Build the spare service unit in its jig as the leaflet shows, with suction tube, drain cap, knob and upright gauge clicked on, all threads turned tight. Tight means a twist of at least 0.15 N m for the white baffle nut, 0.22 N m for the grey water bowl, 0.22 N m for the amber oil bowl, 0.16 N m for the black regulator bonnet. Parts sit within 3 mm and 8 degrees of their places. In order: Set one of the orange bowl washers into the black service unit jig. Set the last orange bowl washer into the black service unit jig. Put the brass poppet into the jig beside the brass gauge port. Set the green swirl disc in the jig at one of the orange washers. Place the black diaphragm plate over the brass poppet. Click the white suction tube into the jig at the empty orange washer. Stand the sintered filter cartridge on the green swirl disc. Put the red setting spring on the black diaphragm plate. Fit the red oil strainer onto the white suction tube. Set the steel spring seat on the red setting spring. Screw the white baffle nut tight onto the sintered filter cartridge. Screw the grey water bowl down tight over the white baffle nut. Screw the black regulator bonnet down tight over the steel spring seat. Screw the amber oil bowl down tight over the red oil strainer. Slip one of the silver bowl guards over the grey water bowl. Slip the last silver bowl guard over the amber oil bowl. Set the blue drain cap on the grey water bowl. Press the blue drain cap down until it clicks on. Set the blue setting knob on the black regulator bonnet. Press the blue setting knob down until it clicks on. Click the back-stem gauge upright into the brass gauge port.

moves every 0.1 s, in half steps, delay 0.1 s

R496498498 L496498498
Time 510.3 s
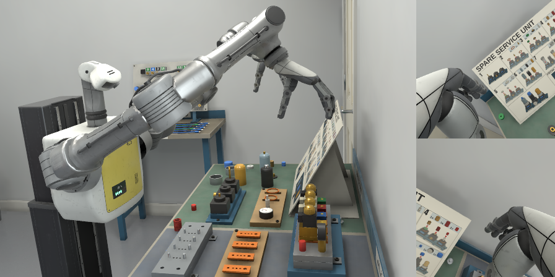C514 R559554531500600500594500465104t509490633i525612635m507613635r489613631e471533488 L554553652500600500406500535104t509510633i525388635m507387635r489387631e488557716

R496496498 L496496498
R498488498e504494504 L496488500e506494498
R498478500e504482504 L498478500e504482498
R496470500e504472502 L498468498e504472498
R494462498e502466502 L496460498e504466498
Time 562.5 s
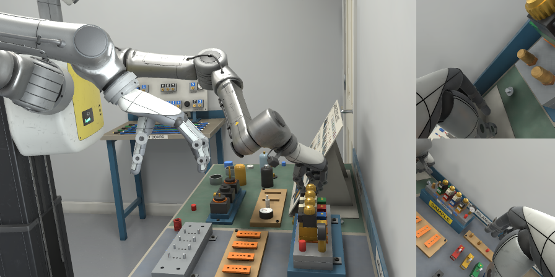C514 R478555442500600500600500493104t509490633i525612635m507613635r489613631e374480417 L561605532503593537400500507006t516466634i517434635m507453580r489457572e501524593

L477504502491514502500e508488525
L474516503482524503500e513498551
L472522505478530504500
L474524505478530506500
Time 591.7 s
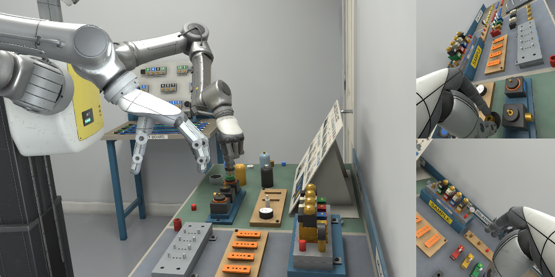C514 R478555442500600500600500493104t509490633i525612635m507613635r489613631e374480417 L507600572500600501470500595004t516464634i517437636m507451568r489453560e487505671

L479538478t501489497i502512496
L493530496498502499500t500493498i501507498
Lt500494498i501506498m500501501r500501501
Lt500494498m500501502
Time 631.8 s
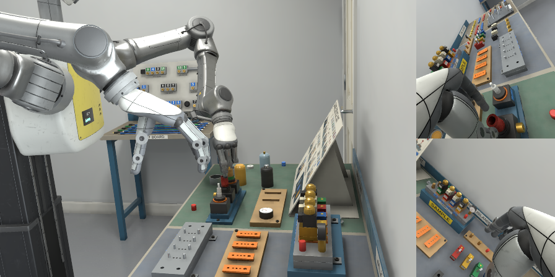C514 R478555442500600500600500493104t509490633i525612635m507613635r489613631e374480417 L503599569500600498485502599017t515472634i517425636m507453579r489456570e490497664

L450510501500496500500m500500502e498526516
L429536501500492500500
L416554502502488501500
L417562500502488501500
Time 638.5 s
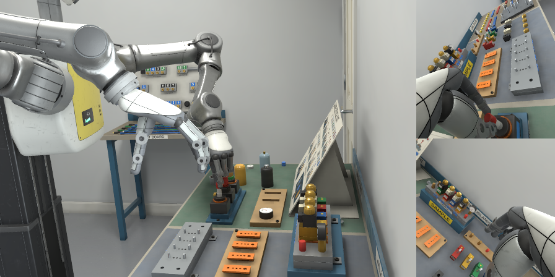C514 R478555442500600500600500493104t509490633i525612635m507613635r489613631e374480417 L500603550501600497470503595008t516466634i517433636m507451568r489453560e497513654

L497480503500498500500m500501507
L499466502t500501500m500501505r500501506
L502462499m499501507r500501506
L511466497m499500506
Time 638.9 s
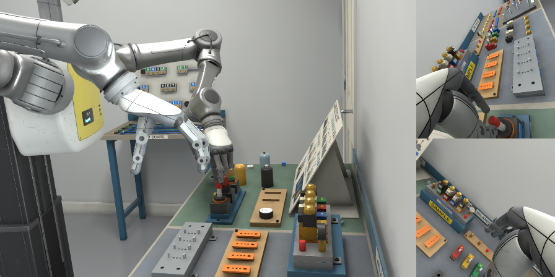C514 R478555442500600500600500493104t509490633i525612635m507613635r489613631e374480417 L500598550501600497469503595012t515470634i517430636m507453575r489455568e497508654

L534480489501494496500r500501503
L558496479502484494500r500501502e512494466
L577508470503478490500m500500502
L589512465505474489500
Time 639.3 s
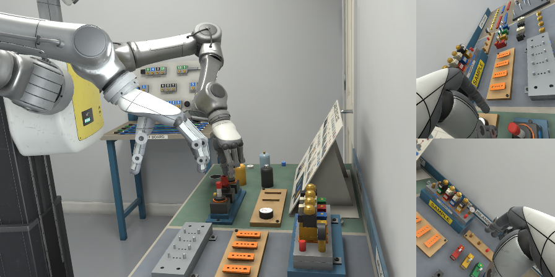C514 R478555442500600500600500493104t509490633i525612635m507613635r489613631e374480417 L512597545505600499460503592012t515470634i517430636m507453579r489457571e499506648

L593516464508470488500
L593516464508470486500e519518431
L595516466508470486500e517518426
L597516467508470488500e513514423
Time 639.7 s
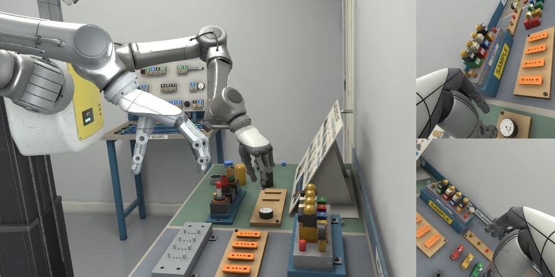C514 R478555442500600500600500493104t509490633i525612635m507613635r489613631e374480417 L532600538512599507441502581012t515470634i517430636m507453580r489457571e503509633

L598516469510470488500
L600514470510470488500
L599516472511470489500
L599520474511470489500e498532402
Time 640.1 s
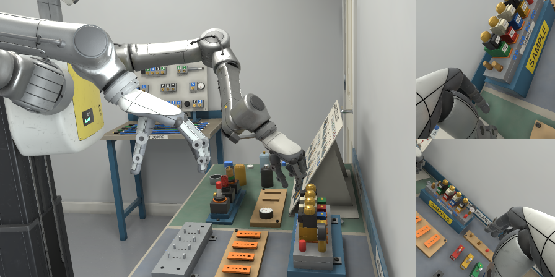C514 R478555442500600500600500493104t509490633i525612635m507613635r489613631e374480417 L554604531516597518425500566012t515470634i517430636m507453580r489457571e504513616

L598526476511470489500e490544393
L594534476511470489500e483560383
L579548478511472491500e472582386
L559554483510476493500
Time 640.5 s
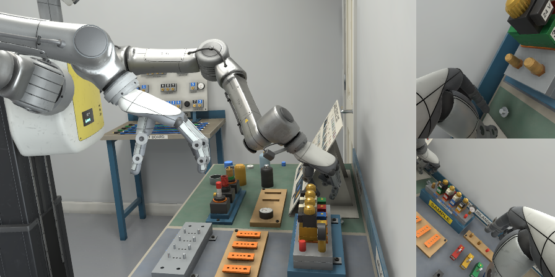C514 R478555442500600500600500493104t509490633i525612635m507613635r489613631e374480417 L574612526516594529413499549012t515469634i517430636m507453580r489457571e501524593

L531552492508484494500
L511540499506490493500
L499522504
hold
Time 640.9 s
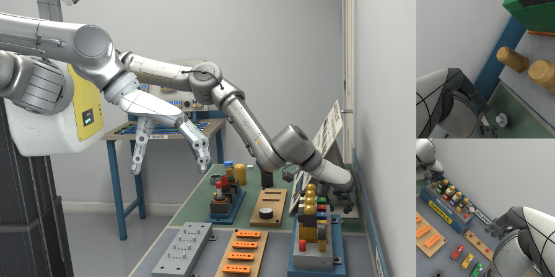C514 R478555442500600500600500493104t509490633i525612635m507613635r489613631e374480417 L578620525515593535409500541012t515469634i517430636m507453580r489457571e495536582

hold
hold
hold
hold
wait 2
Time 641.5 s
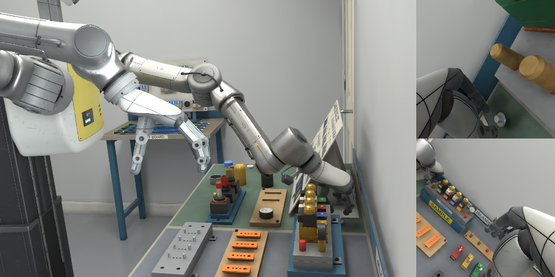C514 R478555442500600500600500493104t509490633i525612635m507613635r489613631e374480417 L578621525516592535409500541012t515469634i517430636m507453580r489457571e495536582

hold
L497510503
L499520502498500501500
L498522501
L498516501e483538487
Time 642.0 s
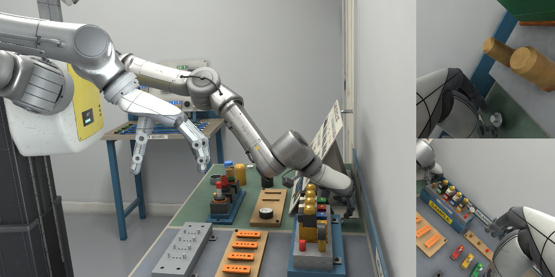C514 R478555442500600500600500493104t509490633i525612635m507613635r489613631e374480417 L579624525515593534409500541012t515469634i517430636m507453580r489457571e494540581

L497508503501500498500
hold
hold
hold
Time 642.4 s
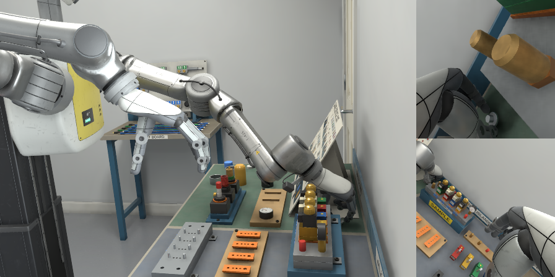C514 R478555442500600500600500493104t509490633i525612635m507613635r489613631e374480417 L579626525516593534409500541012t515469634i517430636m507453580r489457571e492543580

hold
Lt501498500i500502500
Lt501495500i500505500
Lt501495500i500505500
Lt501495500i500505500
Lt501496500i501505500
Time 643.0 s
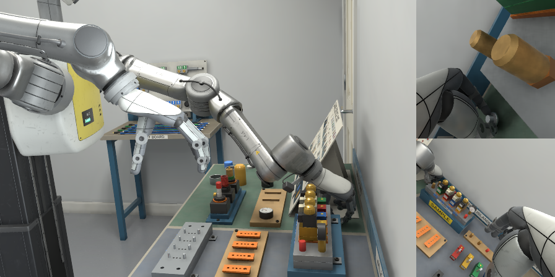C514 R478555442500600500600500493104t509490633i525612635m507613635r489613631e374480417 L579626525516593534409500541005t516464634i517435636m507453580r489457571e493543580

Lt501496500i501506500
Lt501495500i500500499
Lt501494498i501506498m500500499r500500499
Lt501488496i502513495m500500496r500500497
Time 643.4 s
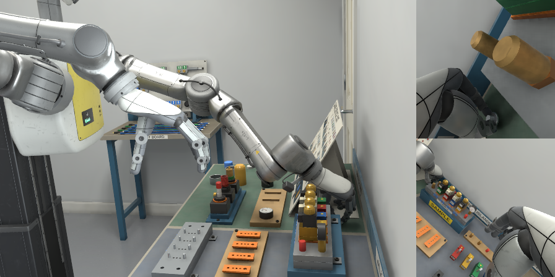C514 R478555442500600500600500493104t509490633i525612635m507613635r489613631e374480417 L579626525516593534409500541000t517461634i517437636m507453580r489457571e493543580

Lt501487495i502516495
L495494503t500492497i501510497m500500497r500500497
L495476503t500494498i501507498m500500497r500500497
L496452505t500493498m500500497r500500497
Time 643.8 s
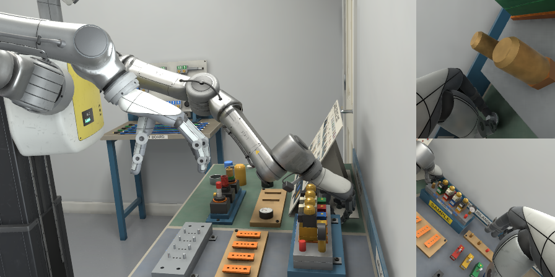C514 R478555442500600500600500493104t509490633i525612635m507613635r489613631e374480417 L579624525516593534409500541000t516462634i517439635m507452576r489457567e493542581

L498422506t500493498i501506498m500500497r500500497
L495404505t500492498i501507498m500500497r500499497
L486402506499492502500t501490497i502509497m500500497r500499497e518424517
L473412509499484502500t501488496i502511496m500500497r500499497e511426513
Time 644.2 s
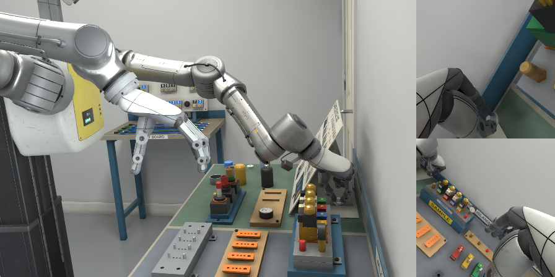C514 R478555442500600500600500493104t509490633i525612635m507613635r489613631e374480417 L578607525515593534408501539000t516462634i517439635m507452572r489456563e499527588

L451434513500474500500t501487495i502512495m500500497r500499498
L433456519502466501500t501485495i502514495m500500497
L421474522501462502500t501484494i502515494m500499497r500498499
L417486522501460502500t501484494e499478498
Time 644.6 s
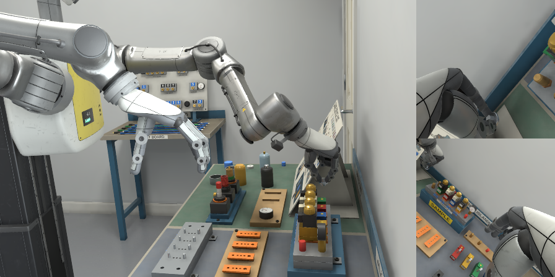C514 R478555442500600500600500493104t509490633i525612635m507613635r489613631e374480417 L563596529506593536401501515000t517461634i517439635m507451568r489454561e501516592

L414492524502460501500t501484495e498484493
L414496526501460502500t501484495e498488493
L417498531501460502500t501484495e499492498
L419498536501458502500t501484494e499494496
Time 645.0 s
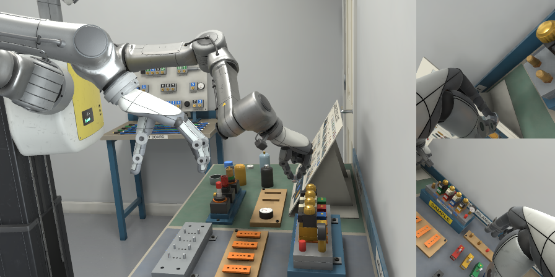C514 R478555442500600500600500493104t509490633i525612635m507613635r489613631e374481417 L547596534497593536401501490000t517461634i517439635m507451568r489453561e501512593

L420496540501458502500t501484494
L421498544501460502500t501484494
L425500552501460502500t501484495
L430498557503460503500t501484495e502484515
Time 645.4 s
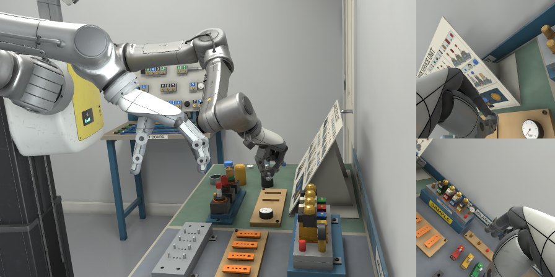C514 R478555442500600500600500493104t509490633i525612635m507613635r489613631e374480417 L531595542487593533408500462000t517461634i517439635m507451568r489453561e502511597

L431498560503460503500t501484495e498462501
L435498561502458501500t501484494e495450503
L436500565501458502500t501484494e498464514
L439500568501460502500t501484494
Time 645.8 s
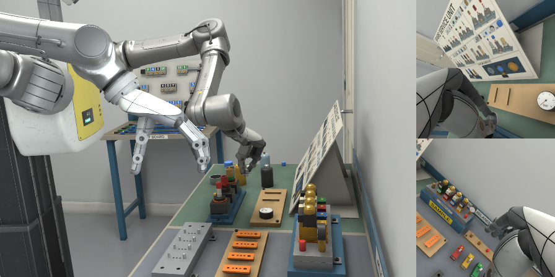C514 R478555442500600500600500493104t509490633i525612635m507613635r489613631e374480417 L517595555477593528422500437000t517461634i517439635m507451568r489453561e501501601

L441504569501460502500t501484494e503490532
L446510566501462502500t501484494e498476520
L457516550501472502500t501484495e499488510
L470518531501482502500t501484495e502504509
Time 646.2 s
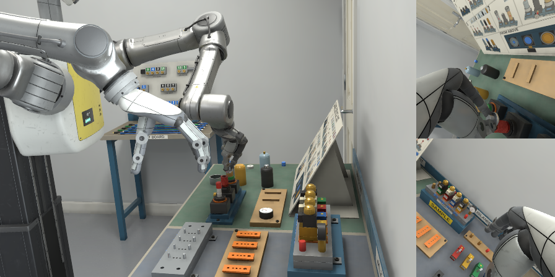C514 R478555442500600500600500493104t509490633i525612635m507613635r489613631e374480417 L506598568470593522441500419000t517461634i517439635m507451568r489453561e502498607

L483514516501490502500t500487495i502513495
L493506509t499492497i501508497r500500499
Lt499494498i501506498
Lt499493498m500500501r499500500
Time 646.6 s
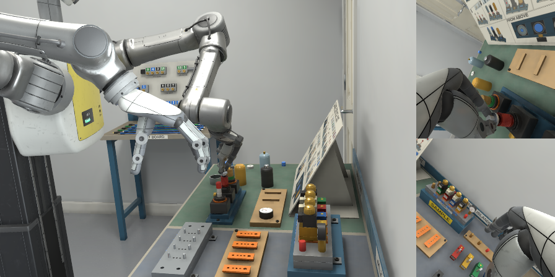C514 R478555442500600500600500493104t509490633i525612635m507613635r489613631e374480417 L504599569469593521444500417001t516462634i517439635m507451568r489453560e502499608

Lt499493498r500500501
L499500504501500498500t499492498
L499500504502500499500t499492498
L499502504t499493498
L499504504t499493498
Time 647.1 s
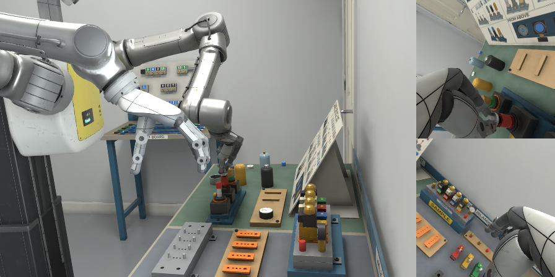C514 R478555442500600500600500493104t509490633i525612635m507613635r489613631e374480417 L505599569469592522444501417001t516462634i517438635m507451568r489453561e502499607

L497506503t499493498
L498506501t499493498
L498508501t499493498
L498508501t499493498
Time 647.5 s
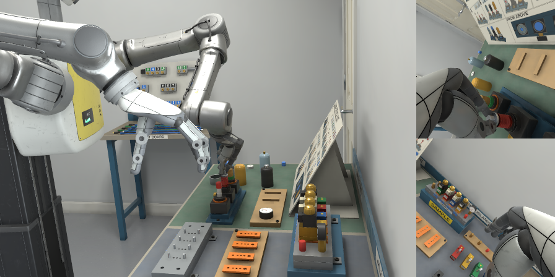C514 R478555442500600500600500493104t509490633i525612635m507613635r489613631e374480417 L505601569469592522444501417001t516462634i517438635m507451568r489453561e502500607

Lt499493498
Lt499492498i501507498
Lt500490497i502509497
Lt500488496i502511496
Lt500491497i502509497
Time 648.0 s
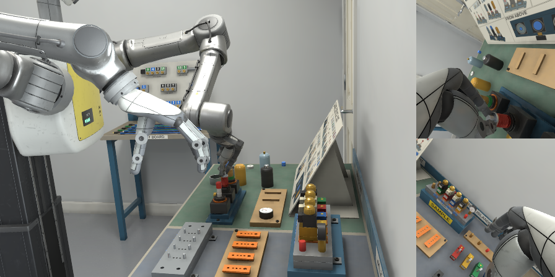C514 R478555442500600500600500493104t509490633i525612635m507613635r489613631e374480417 L505602569469593522444501417001t517462634i518438635m507451568r489453561e502501607

Lt500497499i500503499
L497498503500502500500t500501500i500499500
hold
L498498501500504500500t500501500i500499500
